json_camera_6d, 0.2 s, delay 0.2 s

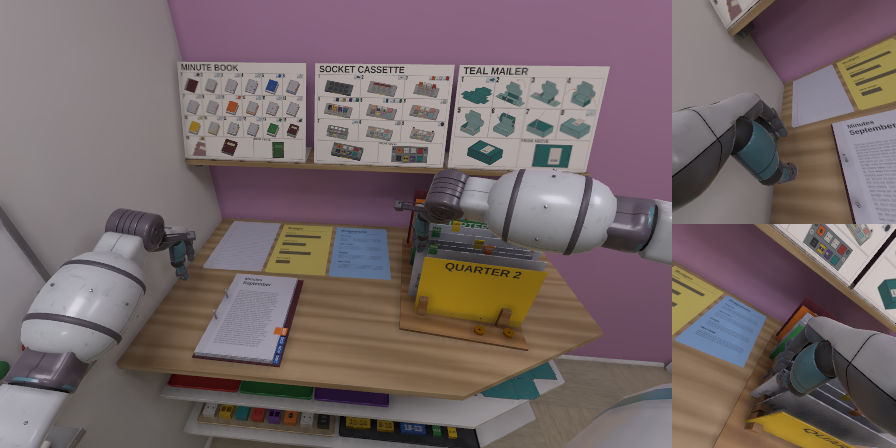R 237 57 847, 0 83 56, 20 -55 81, 0, tips 22 50 152, 33 66 154, 10 67 154. L -430 117 860, -1 80 61, 25 59 -77, 52, tips 21 -22 153, 30 -94 154, 6 -94 154. Base. Head -26 34. Camera 735, 0 -83 -56
{"right": {"position": [0.237, 0.057, 0.847], "rotation": [-0.979, -0.111, 0.170, 0.203, -0.551, 0.809], "gripper": 0.000, "thumb": [0.022, 0.050, 0.152], "index": [0.033, 0.066, 0.154], "middle": [0.010, 0.067, 0.154]}, "left": {"position": [-0.430, 0.117, 0.860], "rotation": [0.968, -0.145, 0.206, 0.252, 0.588, -0.769], "gripper": 0.052, "thumb": [0.021, -0.022, 0.153], "index": [0.030, -0.094, 0.154], "middle": [0.006, -0.094, 0.154]}, "base": [0.000, 0.000, 0.000], "head": [-0.452, 0.593]}

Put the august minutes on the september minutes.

{"right": {"position": [0.215, 0.053, 0.850], "rotation": [-0.979, -0.118, 0.165, 0.203, -0.550, 0.810], "gripper": 0.000, "thumb": [0.025, 0.074, 0.141], "index": [0.030, 0.054, 0.149], "middle": [0.008, 0.055, 0.148]}, "left": {"position": [-0.430, 0.117, 0.861], "rotation": [0.968, -0.144, 0.204, 0.250, 0.587, -0.770], "gripper": 0.052, "thumb": [0.021, -0.022, 0.153], "index": [0.030, -0.094, 0.154], "middle": [0.006, -0.094, 0.154]}, "base": [0.000, 0.000, 0.000], "head": [-0.452, 0.593]}
